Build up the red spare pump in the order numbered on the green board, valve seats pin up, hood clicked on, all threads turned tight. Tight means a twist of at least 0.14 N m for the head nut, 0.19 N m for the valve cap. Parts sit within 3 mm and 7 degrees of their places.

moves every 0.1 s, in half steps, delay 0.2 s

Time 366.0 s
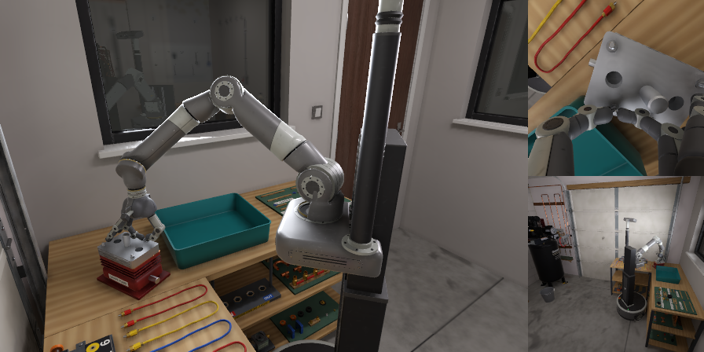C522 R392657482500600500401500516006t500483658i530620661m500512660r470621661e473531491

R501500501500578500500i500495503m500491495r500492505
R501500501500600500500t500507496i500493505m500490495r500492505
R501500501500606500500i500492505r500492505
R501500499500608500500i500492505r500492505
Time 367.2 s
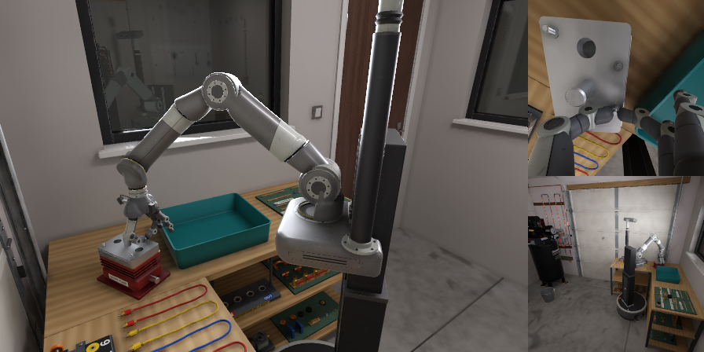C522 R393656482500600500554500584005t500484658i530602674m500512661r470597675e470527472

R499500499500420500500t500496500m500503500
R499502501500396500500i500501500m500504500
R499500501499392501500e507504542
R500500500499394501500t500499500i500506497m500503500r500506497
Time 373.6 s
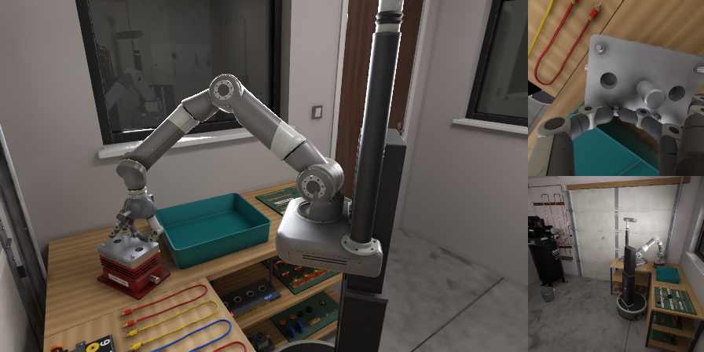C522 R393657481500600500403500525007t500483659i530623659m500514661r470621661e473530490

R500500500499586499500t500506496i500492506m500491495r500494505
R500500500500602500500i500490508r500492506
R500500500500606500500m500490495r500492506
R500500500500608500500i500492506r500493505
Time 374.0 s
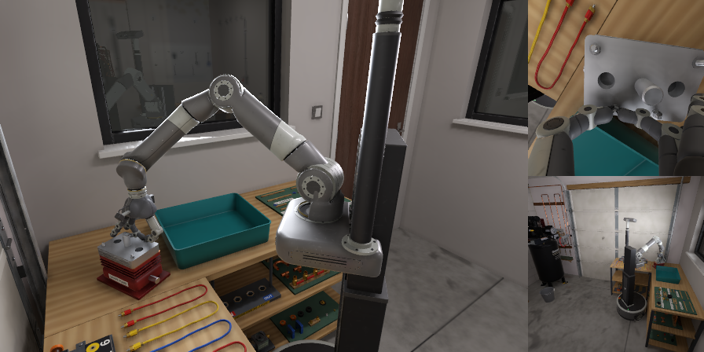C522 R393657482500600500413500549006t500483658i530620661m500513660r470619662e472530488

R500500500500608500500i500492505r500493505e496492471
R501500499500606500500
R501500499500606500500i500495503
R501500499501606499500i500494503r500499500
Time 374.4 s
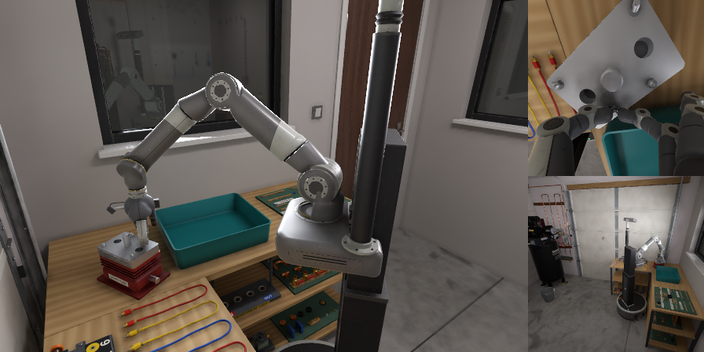C522 R393657482500600500478500598006t500483658i530609669m500512660r470610669e471528481

R501500499501602499500t500505497m500493496
R500498500500564500500t500502499i500499500m500497499
R500498500501514501500t500499500i500504498m500501500r500501500
R500500500501458501500t500497500m500502500r500499501e503502519
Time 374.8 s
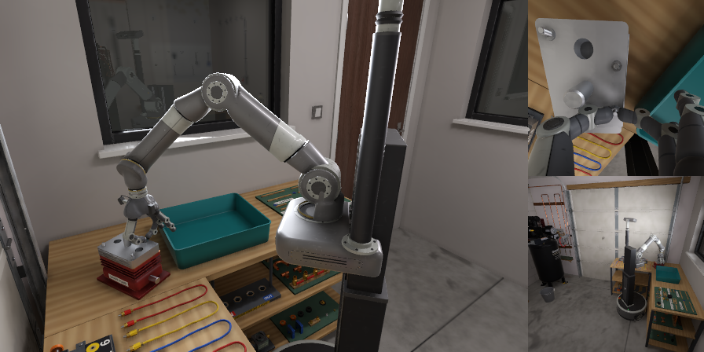C522 R393657482500600500556500583006t500483658i530602673m500512660r470606671e470527472

R500500500501414499500t500496500m500503500r500500501
R499500501500396500500t500497500
R499500501500394500500t500499500i500508494m500503500r500507495
R500500500500392500500i500513491m500502500r500510493
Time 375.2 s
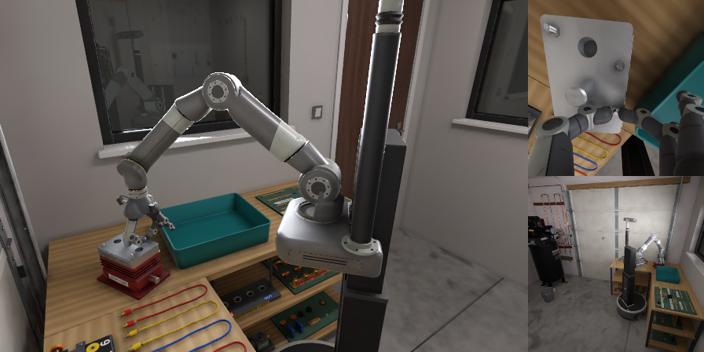C522 R393657482500600500534500594009t500482658i530606671m500514660r470606672e471527475

R500500500499394499500i500514490r500511492e505508541
R500500500499394499500i500511492r500510492
R499500501500394500500t500504500i500507494m500496500r500510491
R499500499500394500500t500505500m500495500
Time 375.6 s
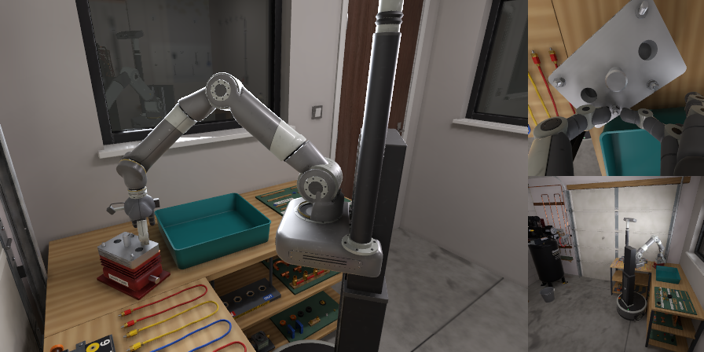C522 R393657482500600500453500588013t500480658i530618663m500517660r470614666e472528483

R499500499500398500500t500505500m500495500
R500500500500436500500t500499500m500495500
R501500501500484500500m500495500
R501500501500538500500t500502499i500501499m500497498r500500501
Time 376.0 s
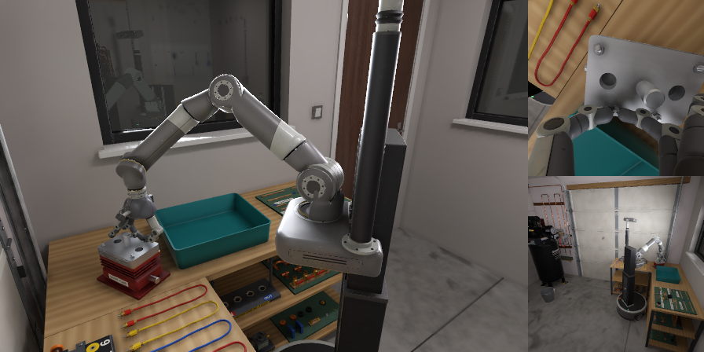C522 R392657481500600500403500526006t500483658i530623659m500513660r470624657e473530489

R501502501500582500500t500504498i500498502m500494496r500496503e497496484
R503502500500602500500t500507497i500494505m500491494r500493506
R503500500500608500500i500491507r500493506
R503500500500608500500i500491507m500490494r500492506
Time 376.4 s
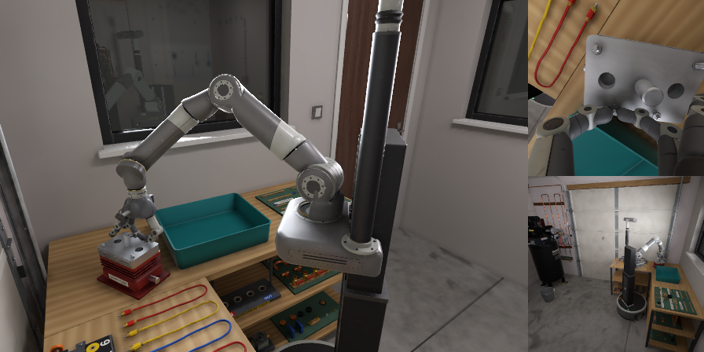C522 R392657482500600500411500546005t500483658i530622659m500512661r470624658e472530488

R501500499500608500500i500494505r500492506
R501500499500608500500i500497502r500492506
R501500499500606500500r500492505e496494469
R501500499500606500500i500498501r500492505
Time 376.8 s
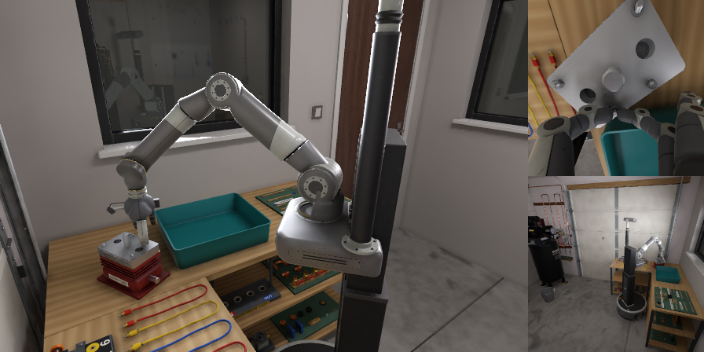C522 R393657482500600500476500597005t500483658i530610669m500512661r470614665e471528480

R501500499500604500500i500497502r500492505
R500500500501570499500t500506496i500497502r500492505
Ri500496502r500492504
R500500500500502500500i500499501r500495502
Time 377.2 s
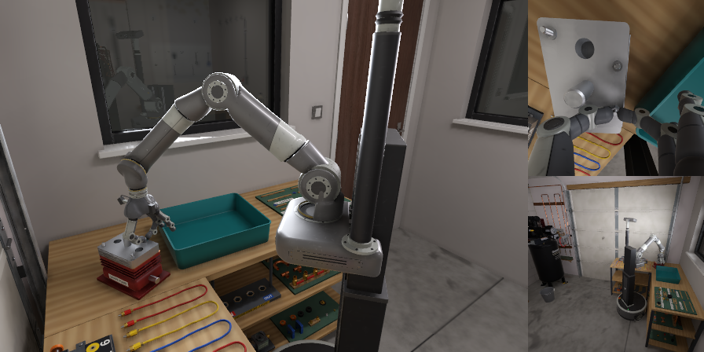C522 R393657482500600499555501583005t500484658i530607671m500512661r470605671e470527473

Ri500499501r500497501
Rt500505497i500498501m500491496r500498501
Rt500502499i500499500m500496498r500499500
R500500500500494500500t500499500m500501500r500501500
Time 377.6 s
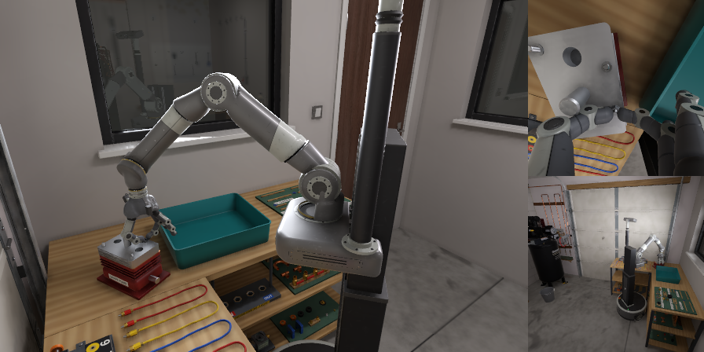C522 R393657482500600500564500577005t500484658i530606672m500512661r470597675e470527472

R499500499500460500500t500498500m500502500
R499500499500418500500t500496500i500501500m500504500e505502533
R499500501500398500500t500497500
R500500503500394500500m500502500
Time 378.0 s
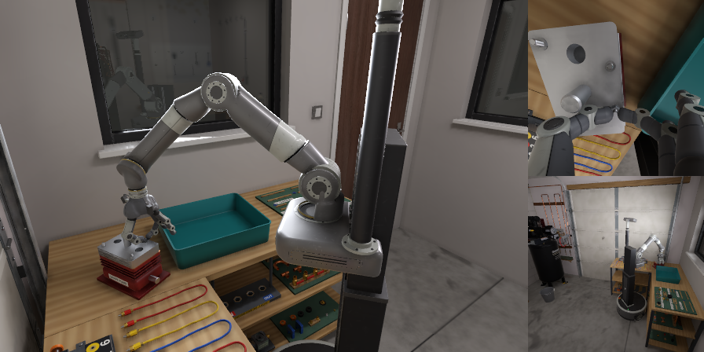C522 R393657482500600500553500585007t500483658i530604672m500513661r470598675e470527473

R500500500500392500500i500506495m500502500r500512493
R499500499500392500500r500516490
R499500501500394500500i500515489r500516490
R500500500500396500500t500503500i500518486m500497499r500518487e508512539
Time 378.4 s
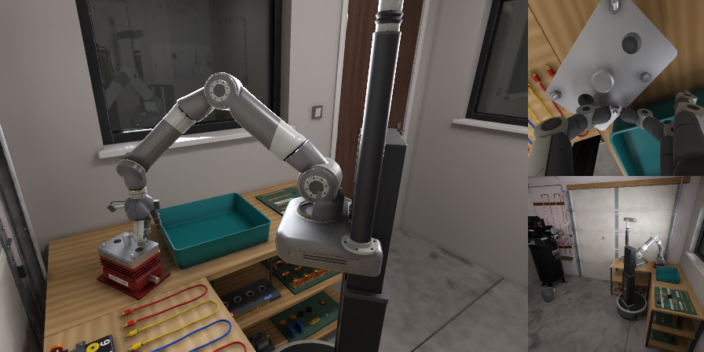C522 R393657482500600500474500597013t500480658i530606672m500516661r470600674e471528481

R500500497497394500500t500506500i500515488m500494499
R500500500499396499500
R499498501500432500500m500495500
R500500500500474500500t500502498m500497498
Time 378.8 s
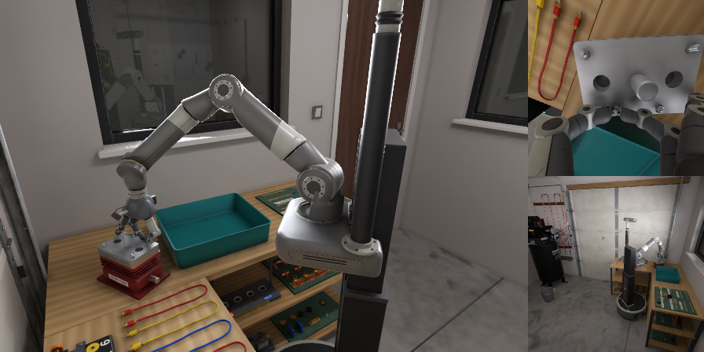C522 R393657482500600500411500546009t500482658i530621661m500515660r470622659e473530489

Rt500510492i500498502m500483489r500499501
Rt500518486i500494505m500472478r500495504
Rt500522483i500490508m500466472r500492507
Rr500491507
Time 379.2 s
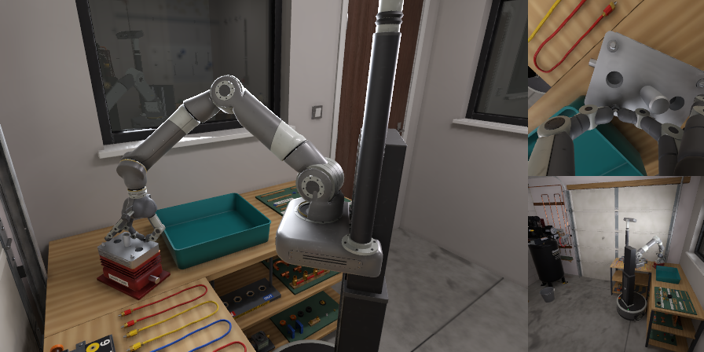C522 R393657482500600500401500516005t500484658i530624657m500513660r470623659e473531491

Rt500524483i500492506m500465472r500492506
Ri500492505r500492506
R500500500500504500500i500492505r500492505
R500500500500536500500i500492505r500494504
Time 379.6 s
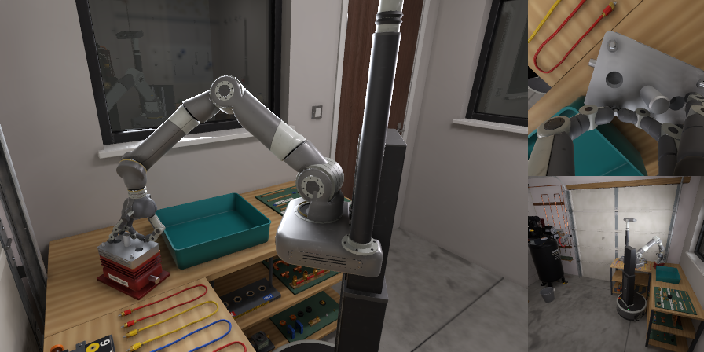C522 R393657482500600500401500517005t500484658i530614665m500513660r470614666e473531491

R500502500500578500500i500492505m500465471r500496502
R500502500499600499500i500492505r500494503
R500502500499606496500i500492505r500495503
R500502500499608496500i500492505r500493504e490496471
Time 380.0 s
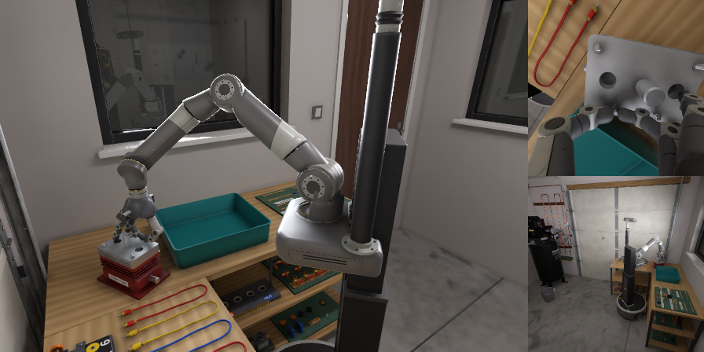C522 R393657482498600500411499545005t500484659i530608670m500513661r470608670e473529488

R500502500500610497500
R500502500499610499500
R500502500499608499500
R500500500499608499500m500464470r500498501
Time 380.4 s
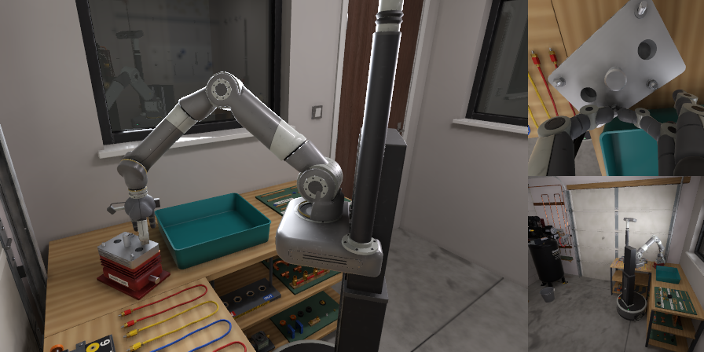C522 R393657482499600500483500599005t500485659i530600675m500513661r470600674e471527479

R500500500501606499500e493498468
R500500500501574499500
R500500500500532500500
hold
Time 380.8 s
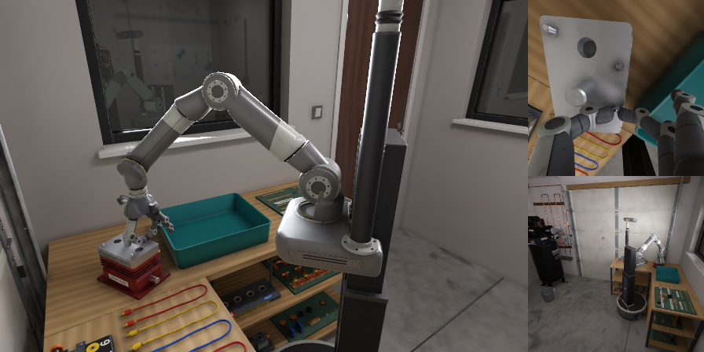C522 R393657482500600500553500585005t500484659i530599675m500513661r470599675e470527473

hold
hold
hold
R500502500
hold
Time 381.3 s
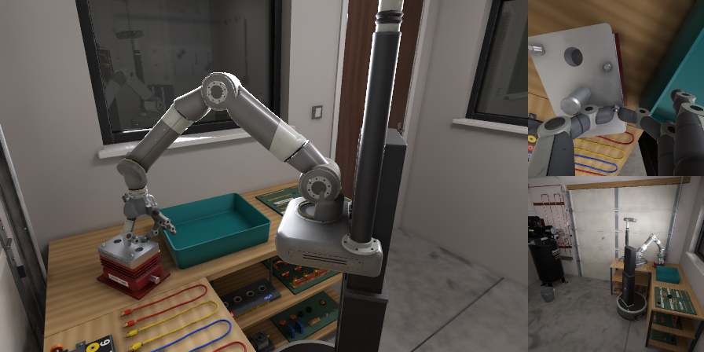C522 R393657482500600500563500577005t500484659i530599675m500513661r470598675e470526473

hold
Rt500516489m500474482r500499500
Rt500504498m500493497r500499500
Rt500499500m500501500r500501500
Rt500497500m500502500r500501500
Rt500496500m500504500
Rt500495500i500503498m500505500r500503498
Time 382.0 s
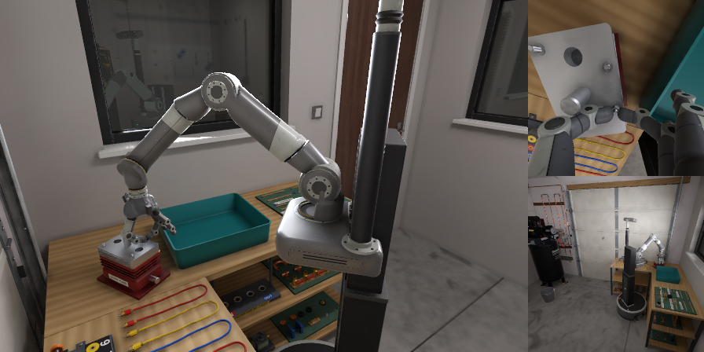C522 R393657482500600500564500577006t500484659i530599675m500513661r470599675e470526473

R500500500t500497499i500513492r500513492
Ri500515491m500501499r500519487
R500500500500486500500i500515490r500519487
R500500500500448500500t500501499i500511491r500514490
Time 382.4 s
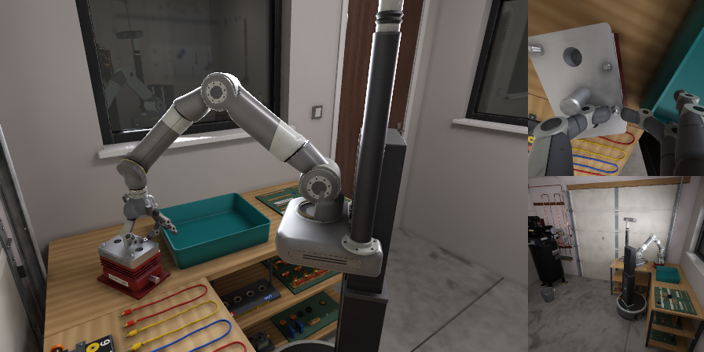C522 R393657482500600500564500577015t500479659i530606671m500518661r470606671e470527472

R500500500500414500500i500506495r500508494
R500500500500402500500i500506495r500503497
R500500500500400500500t500505500i500509492m500495500r500502498
R500500500500398500500
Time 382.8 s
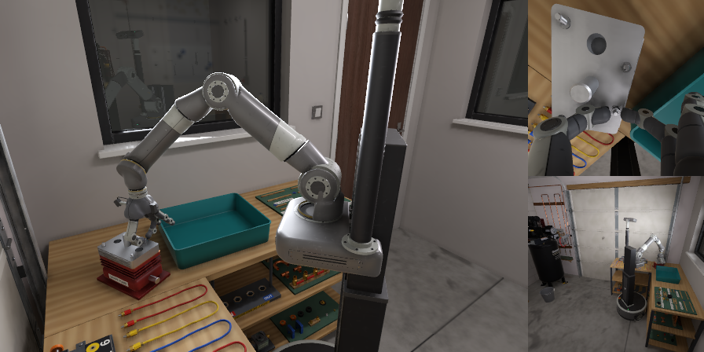C522 R393657482500600500522500598014t500480658i530616664m500517660r470623659e471527476

R499498501500412500500t500505500m500495500e506508534
R499498501500452500500t500504500m500500499
Rt500500499i500504496m500497498
Rt500509494i500502499m500483490r500495504
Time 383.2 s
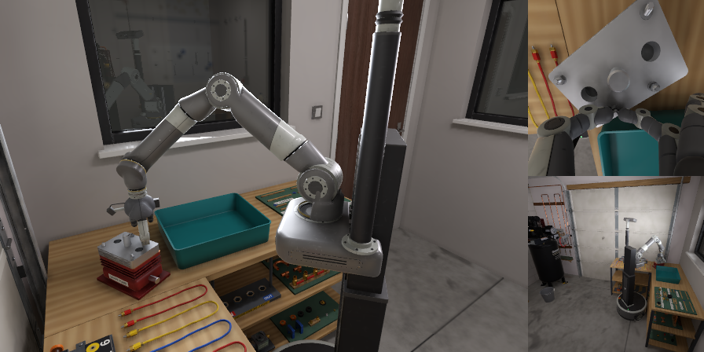C522 R393657482500600500455500589006t500484658i530620661m500513661r470624657e472528482

Rt500517488i500498502m500471480r500493506
R500500500t500522484i500494505m500466473r500493506
Ri500492506r500492506
Rt500524483i500492506m500464472r500492506
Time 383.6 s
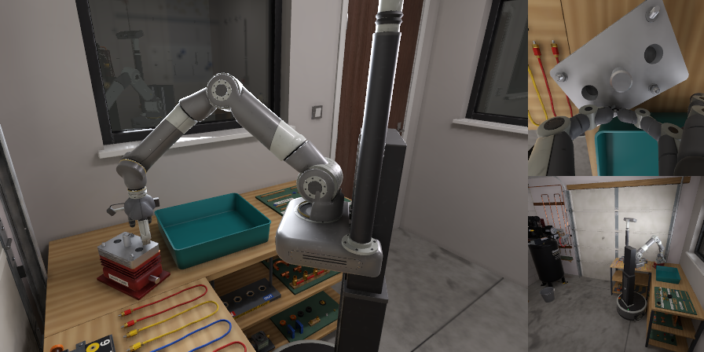C522 R393657482500600500453500588005t500484658i530620661m500512660r470620661e472528483

Ri500493505r500492506
R500502500500512500500i500493505m500464471r500492505
R501502499500550500500i500494504r500492505
R501502499500586500500i500497502r500493504
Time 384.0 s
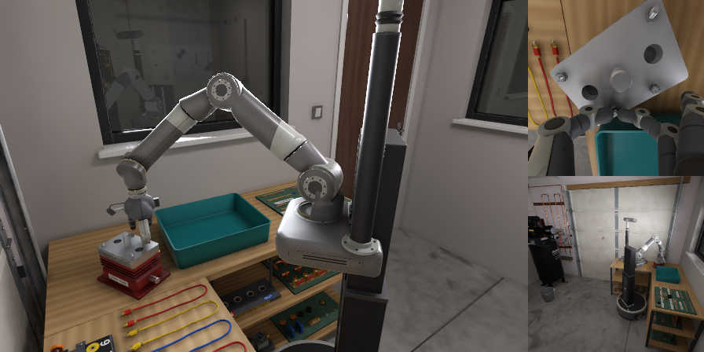C522 R393657482500600500455500589005t500484659i530611668m500512661r470611668e472528483

R501502499500600500500t500524482r500493504
R501504499500590500500
R501504499500552500500i500499500m500463469r500495502
hold
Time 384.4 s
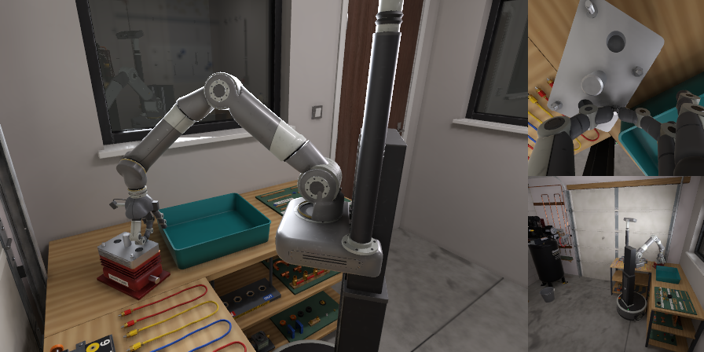C522 R393657482500600500514500599006t500484660i530606671m500513661r470602673e471527478

Ri500498501r500497501
Ri500496502r500496501
Rt500517489i500497502m500474482r500498501
Rt500504498i500501500m500493497r500501500
Rt500499500m500501500r500503499
Rt500497500i500502499m500502500
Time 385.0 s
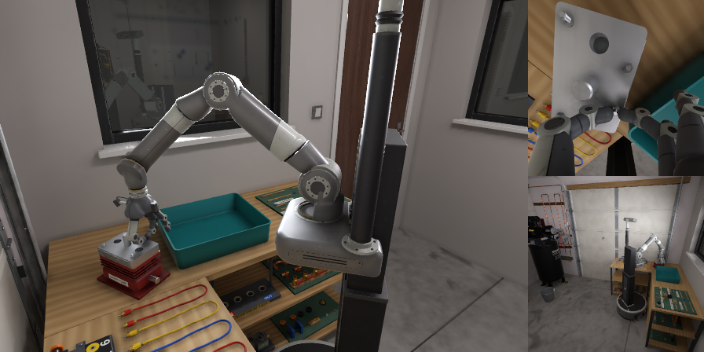C522 R393657482500600500528500596006t500483660i530602673m500513661r470595676e471527476

Rt500496500i500501499m500504500
Rt500494500i500503497m500506500r500504498
R500500500t500497499i500511492m500506499r500515492
Rt500499499i500512491m500503499r500516490
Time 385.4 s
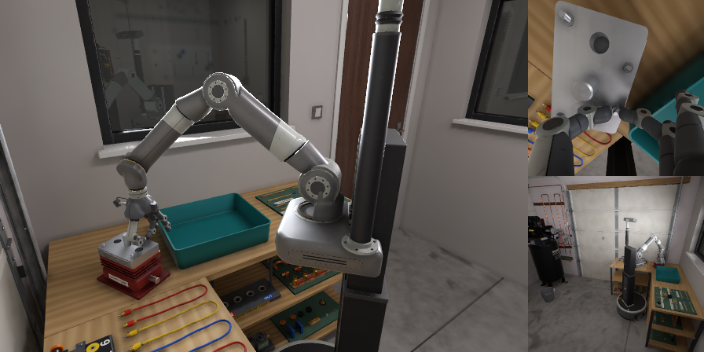C522 R393657482500600500528500596011t500481660i530605672m500515661r470598675e471527476

Rt500501499i500514490m500500499r500516489
Ri500510492r500512491
R503492503i500507494r500510492
R512466511r500506495
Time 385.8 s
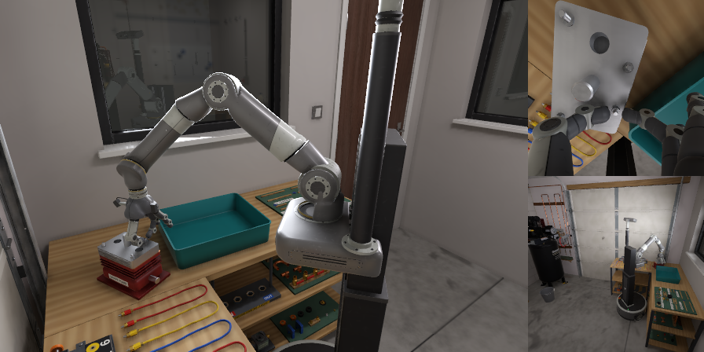C522 R393657482500600500528500596017t500479658i530620661m500519660r470616664e471527476

R530450522501498499500t500498500m500502500r500504497
R556462542502496496500i500503497
R576484558500494494500t500495500m500505500e545466527
R584496567500494494500i500503497e546468531
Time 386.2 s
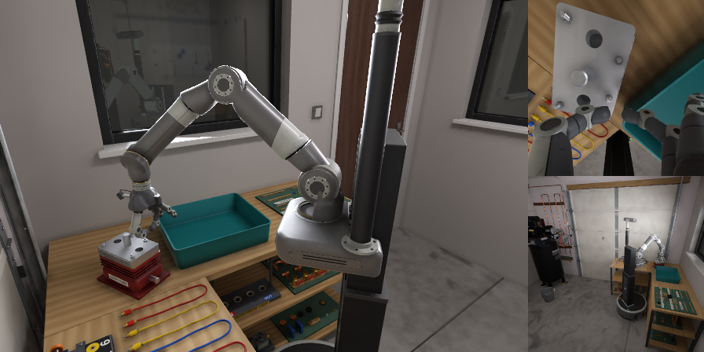C522 R398650485500600501527499596017t500479658i530620661m500519660r470625657e475522476

R585500566502494496500t500495500i500503497m500505500e542472524
R584502562503494495500t500496500i500506494m500504500r500502498e540476521
R584504562502494493500t500496500m500504500
R584504565502494493500t500495500m500504500
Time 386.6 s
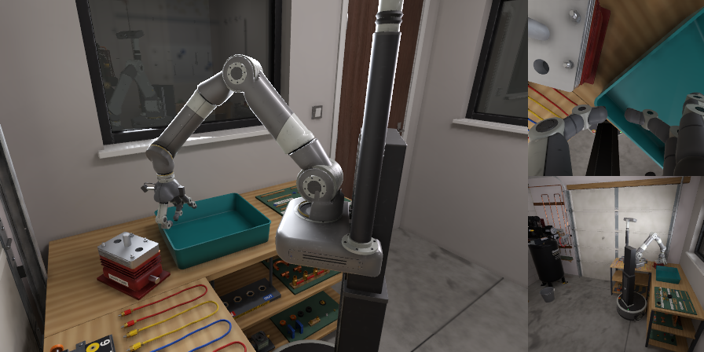C522 R416649500503600502522497598027t500474658i530618663m500524660r470623659e485515482

R584504565503492495500m500504500
R584504562503492495500t500494500m500505500r500503497
R584504565503494495500
R584504565502494496500t500494500m500505500
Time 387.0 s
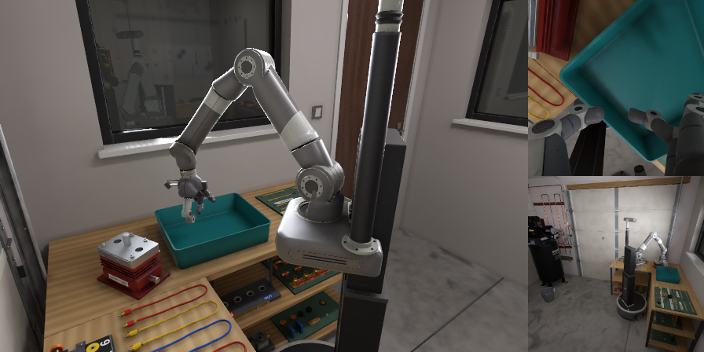C522 R435650514507600504516495599036t500469658i530619662m500529660r470623659e494511486

R584504565502494496500t500496500
R585504563503494495500t500494505m500505504
R583504563503494495500m500506508
R584504565503494495500t500495508m500506508
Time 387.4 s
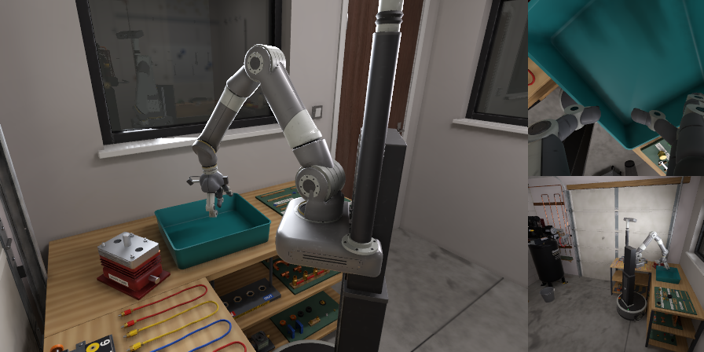C522 R454651529510599506511493599047t500464658i530619662m500534661r470623659e501508490

R584504565503494495500m500504506
R584502565503494495500t500495508m500503506e530498524
R584504562503494495500t500498504m500503505
R585504563503494495500t500495507m500504506
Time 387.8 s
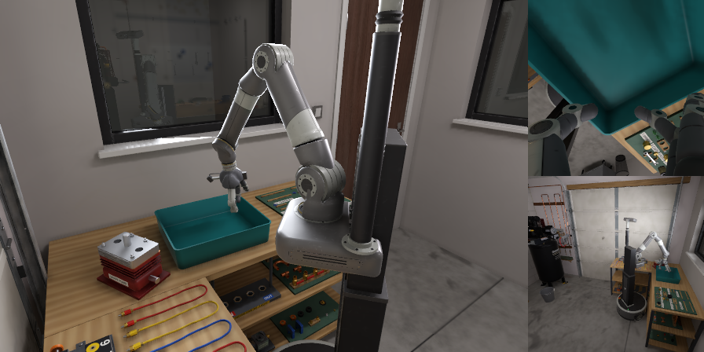C522 R473652544513599508506491599060t500458667i530619662m500541670r470623659e508507494

R583504563503494495500t500498503
R583504563504492496500t500497504m500502504
R584506565504492496500
R584510565503494495500
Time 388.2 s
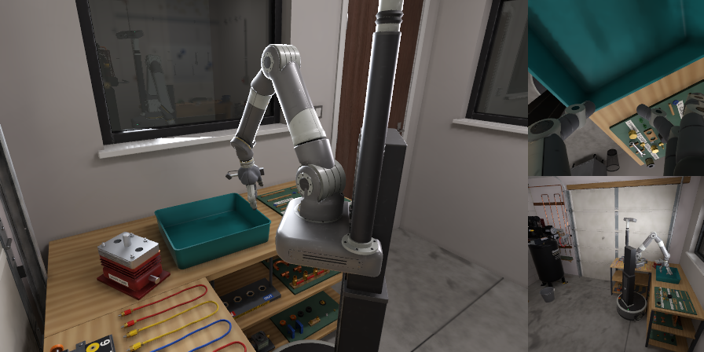C522 R492653558516598511500489599071t500452674i530619662m500546676r470623659e514507499

R583516563503494495500t500500501
R581520562504494496500
R583522560504494496500
R581522562504494496500e529522541
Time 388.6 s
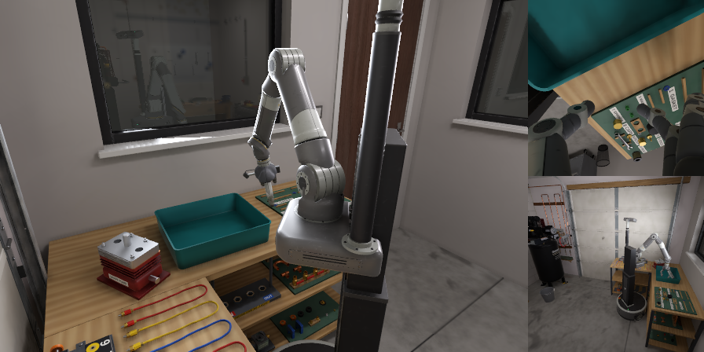C522 R511656573518597514494487599072t500451676i530619662m500547678r470623659e519509506

R583522563504494496500
R584524562504494496500
R581524562504492496500
R581522562504492496500
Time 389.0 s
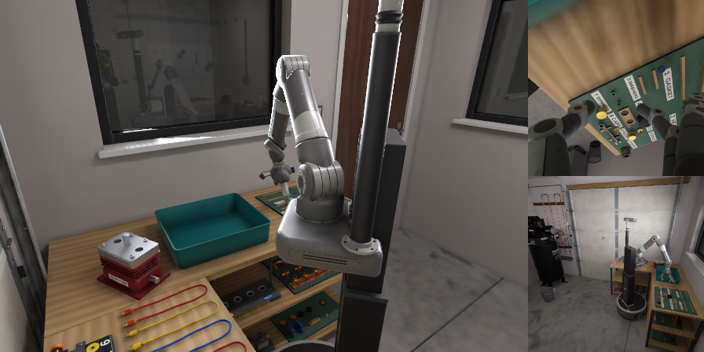C522 R529661587520596517489485598072t500451676i530619662m500547678r470623659e525514516

R583522563504494496500
R584522562504494496500
R581522562504492496500
R581522562504492496500
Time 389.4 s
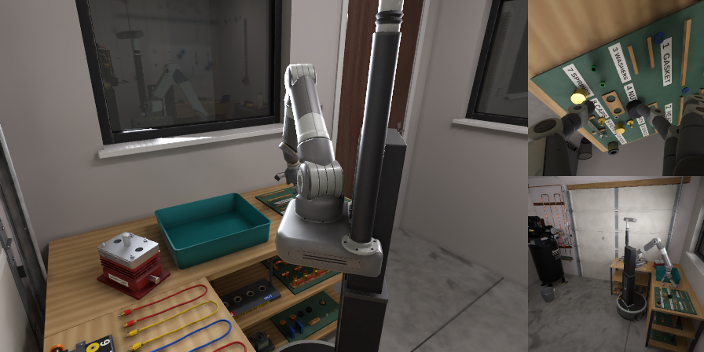C522 R548666601522595521484483597072t500451676i530619662m500547678r470623659e533521525

R580522560506494498500
R573522555506494498500
R561518548504494496500
R546512537503496497500
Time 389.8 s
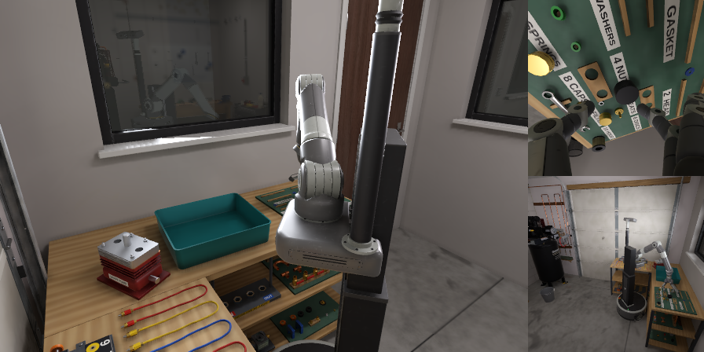C522 R566671615523594524478481596072t500451676i530619662m500547678r470623659e543530534

R533508525
R516504509503498500500
R503500503
hold
